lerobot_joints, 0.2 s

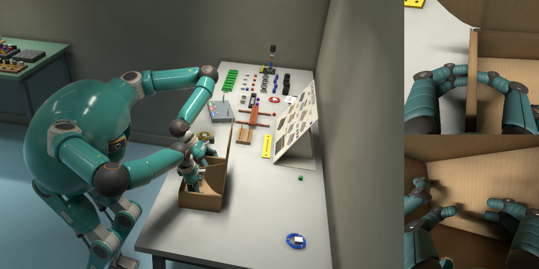R joints 118 62 -88 116 -96 52 -19, 499 -23 15, 20 39 -90, 26 -90 -34, 46, tips 0 -33 130, 12 32 131, -12 28 128. L joints 123 54 -98 129 -133 88 29, 524 107 21, 67 13 -73, 18 -98 -1, 6, tips 0 12 128, 12 -11 129, -12 -11 129. Torso joints 350. Base. Camera 844 -1061 943, -27 80 -53, 94 34 3
{"right_j1.pos": 117.7, "right_j2.pos": 61.5, "right_j3.pos": -88.3, "right_j4.pos": 115.8, "right_j5.pos": -96.1, "right_j6.pos": 51.5, "right_j7.pos": -19.1, "right_grip.pos": 37, "right_thumb_x.pos": 0.0, "right_thumb_y.pos": -33.2, "right_thumb_z.pos": 129.9, "right_index_x.pos": 11.5, "right_index_y.pos": 32.4, "right_index_z.pos": 131.0, "right_middle_x.pos": -11.5, "right_middle_y.pos": 27.8, "right_middle_z.pos": 128.2, "left_j1.pos": 122.6, "left_j2.pos": 54.3, "left_j3.pos": -98.1, "left_j4.pos": 128.6, "left_j5.pos": -132.6, "left_j6.pos": 87.7, "left_j7.pos": 28.9, "left_grip.pos": 5, "left_thumb_x.pos": 0.0, "left_thumb_y.pos": 12.1, "left_thumb_z.pos": 128.0, "left_index_x.pos": 11.5, "left_index_y.pos": -11.4, "left_index_z.pos": 129.5, "left_middle_x.pos": -11.5, "left_middle_y.pos": -11.2, "left_middle_z.pos": 128.7, "t1.pos": 350.3, "forward.pos": 0.0, "left.pos": 0.0, "turn_left.pos": 0.0}

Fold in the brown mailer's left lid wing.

{"right_j1.pos": 115.9, "right_j2.pos": 61.6, "right_j3.pos": -88.8, "right_j4.pos": 115.6, "right_j5.pos": -97.1, "right_j6.pos": 49.4, "right_j7.pos": -19.4, "right_grip.pos": 41, "right_thumb_x.pos": 0.0, "right_thumb_y.pos": -32.9, "right_thumb_z.pos": 129.5, "right_index_x.pos": 11.5, "right_index_y.pos": 32.4, "right_index_z.pos": 131.0, "right_middle_x.pos": -11.5, "right_middle_y.pos": 39.8, "right_middle_z.pos": 136.3, "left_j1.pos": 122.4, "left_j2.pos": 53.9, "left_j3.pos": -98.7, "left_j4.pos": 129.0, "left_j5.pos": -134.5, "left_j6.pos": 88.6, "left_j7.pos": 29.7, "left_grip.pos": 10, "left_thumb_x.pos": 0.0, "left_thumb_y.pos": 16.6, "left_thumb_z.pos": 128.0, "left_index_x.pos": 11.5, "left_index_y.pos": -14.9, "left_index_z.pos": 129.5, "left_middle_x.pos": -11.5, "left_middle_y.pos": -14.7, "left_middle_z.pos": 128.6, "t1.pos": 349.6, "forward.pos": 0.0, "left.pos": -0.1, "turn_left.pos": 0.0}
